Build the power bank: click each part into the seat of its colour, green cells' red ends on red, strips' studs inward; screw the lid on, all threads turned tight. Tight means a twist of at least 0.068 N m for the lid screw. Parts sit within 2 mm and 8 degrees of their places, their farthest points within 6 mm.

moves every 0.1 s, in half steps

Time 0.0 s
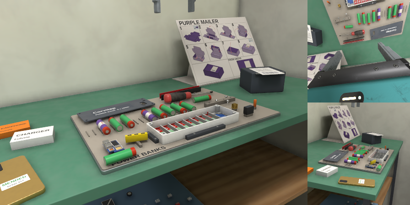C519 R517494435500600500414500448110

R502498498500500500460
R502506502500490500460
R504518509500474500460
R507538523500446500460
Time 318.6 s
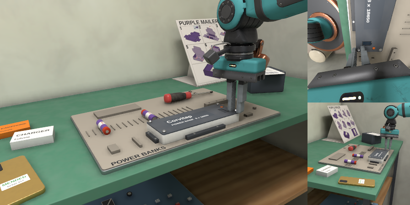C519 R550556390500600499426501568013

R502498498500366502500
R502498500502368502500
R502498500502368500500
R500498500500366500500
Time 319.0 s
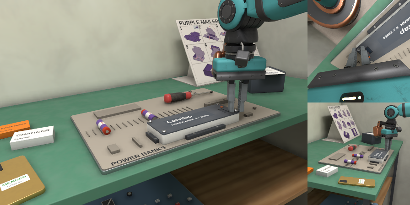C519 R550556390500600500400500493013

R500498498500366500500
R500498498500366500500
R502498498500366502500
R502498498500366500500
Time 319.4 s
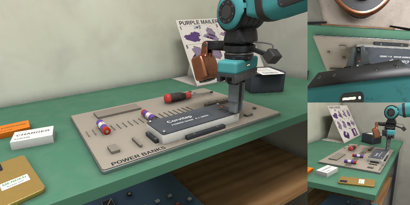C519 R550556390500600500437500422013

R502498500500366500500
R502498500500366500500
R502498500500366500500
R500498498498368500500
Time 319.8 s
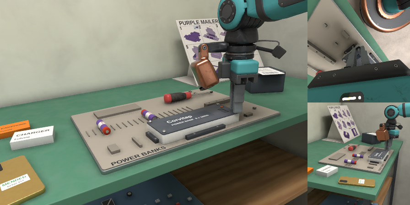C519 R550556390500600500513500401013

R500498498500368500500
R500498498500366500500
R502498498500366500500
R502498498500366500500
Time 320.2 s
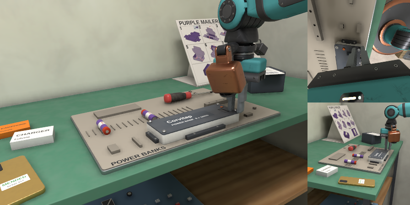C519 R550556390500600500581500442013

R502498500500366500500
R500498500500366500500
R500498500500388500487
R500500498500430498500
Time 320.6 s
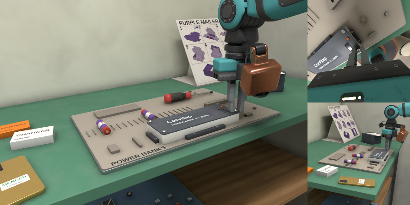C519 R550556390499600500599501517008

hold
hold
R502500498500520500500
R502500498500564500500
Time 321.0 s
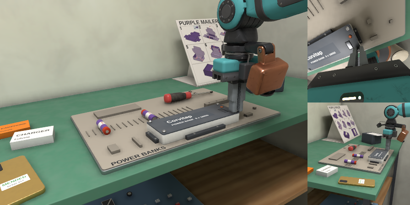C519 R550556390500600500596500527007

R502500498500604500500
R502500498500626500500
R502498498500632500500
R500498498500634500500
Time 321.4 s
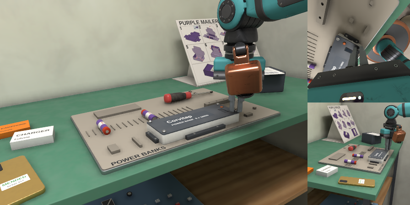C519 R550556390500600500592500460007

R500498498500634500500
R500498498500634502500
R500498498500634502500
R500498500502634502500
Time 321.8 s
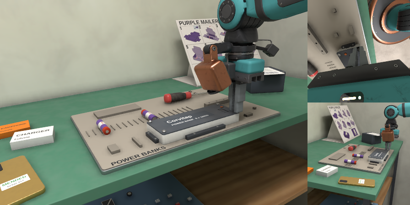C519 R550556390500600500534500406007

R500498500502634500500
R500498500502634500500
R500498500500634500500
R500498498500634500500
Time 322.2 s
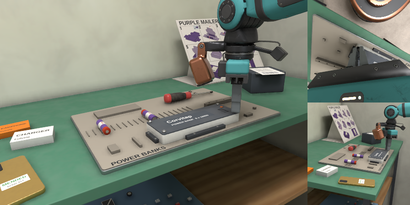C519 R550556390500600500454500411007

R502498498500634500500
R502498498502632500500
R502498498502632500500
R502498498500634500500
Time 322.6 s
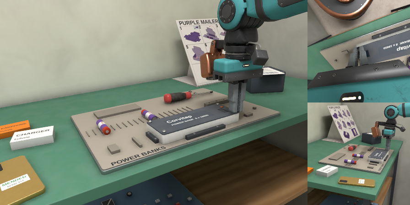C519 R550556390500600500404500472007

R502498498500634500500
R502498500500634500500
R502498500500634498500
R502498500500634498500
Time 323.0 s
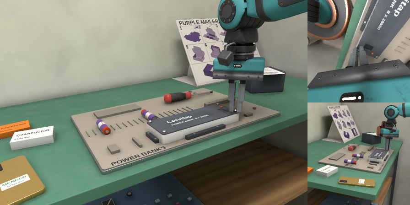C519 R550556390500600500414500551007

R502498500500634498500
R502498498500634500500
R502498498500634500500
R502498498500632500500
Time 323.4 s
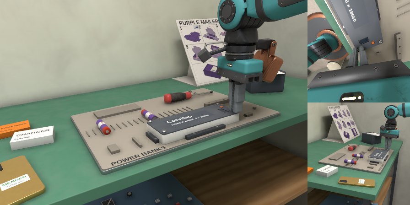C519 R550556390500600500478500598007

R502498500500632500500
R502498498500634500500
R502498498498632500500
R502498498498598500500
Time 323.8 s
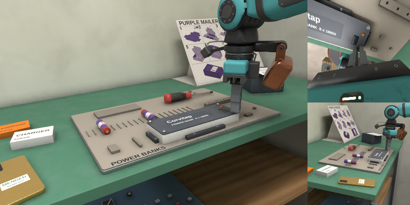C519 R550556390500600500556500583007

R502498498498552500500
hold
hold
R502498498500500500500
hold
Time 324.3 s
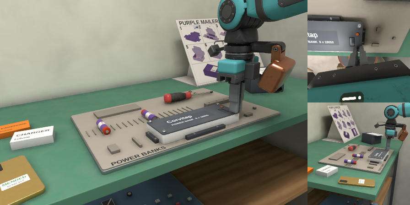C519 R550556390500600500573500568007

R502498498500498500510
R502498498500464500506
R502498500500420500500
R500498500500384500500
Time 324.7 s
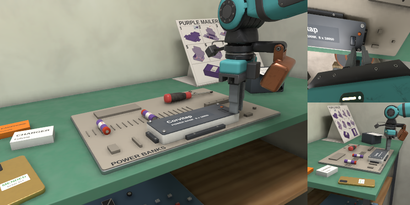C519 R550556390500600500559500581017

R500498500500370500500
R500498498502366500500
R502498498502366500500
R502498498502366500500
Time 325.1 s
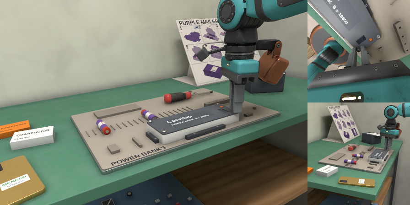C519 R550556390500600500483500599013

R502498498500366500500
R500498498500366500500
R500498500500366500500
R502498500500366500500
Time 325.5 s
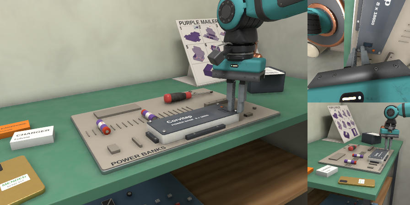C519 R550556390501600500416501555013

R502498500500366502500
R502498498500368502500
R502498498500368502500
R502498498500366500500
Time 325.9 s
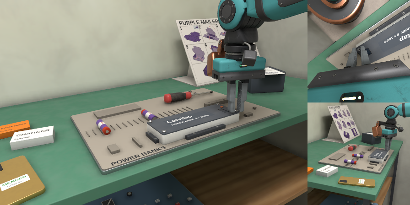C519 R550556390500600500403500477013

R500498498500386500487
R500498498500430500500
R500498500500470500500
hold
